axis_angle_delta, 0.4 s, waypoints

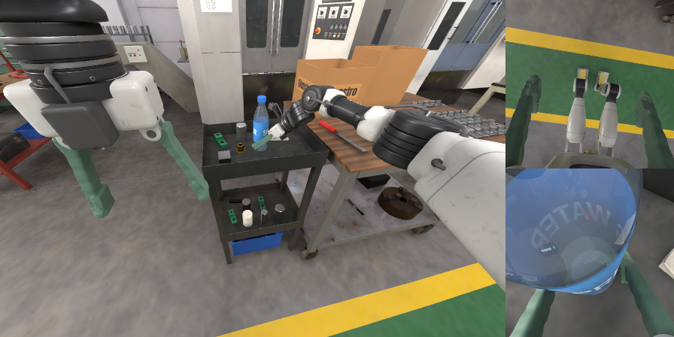R 899 -190 900, 47 49 -73, 72 -70 -1, 64. L 424 93 1130, 0 0 -100, 0 -100 0, 124. Camera 235 -17 1327, 74 -15 -65, -20 -98 0

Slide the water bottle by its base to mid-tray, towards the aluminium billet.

right position: 0.0 0.0 -0.6; rotation: -0.14 -0.70 -0.70 0.7; gripper: 6.3
left position: 0.0 0.0 0.0
